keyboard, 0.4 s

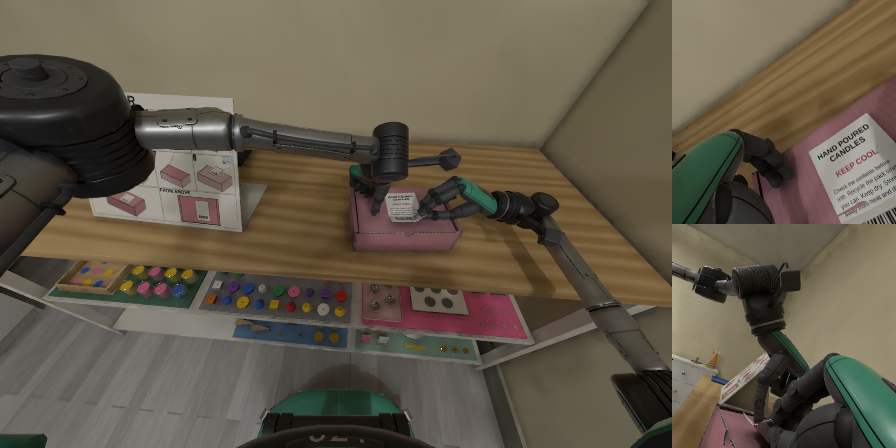R 191 343 340, -86 51 -3, -50 -82 28, 0, tips 15 38 124, 22 49 125, 7 48 125, -10 43 56, -22 42 51. L 85 358 389, 0 100 3, 5 3 -100, 42, tips 15 -18 124, 24 -75 125, 6 -75 125, -10 -40 66, -21 -39 60. Base. Head 0 41. Camera 442, 0 75 66, 100 0 0

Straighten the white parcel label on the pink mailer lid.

R> f3 L> x1 thumb 0 -1 0 middle 0 1 0
